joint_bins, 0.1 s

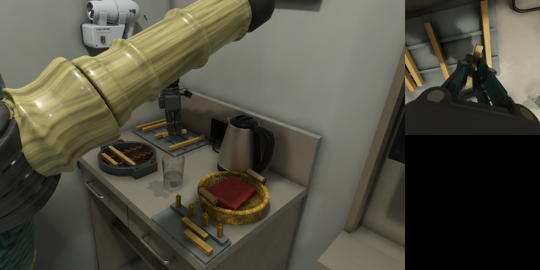R joints 115 15 51 94 109 60 -71, 783 18 77, 9 -5 -99, -68 -73 -2, 12. Torso joints 549. Base. Camera -60 -589 528, 79 45 -42, 51 -86 5

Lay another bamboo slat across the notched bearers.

131 127 126 134 131 125 157 1 128 128 128 128
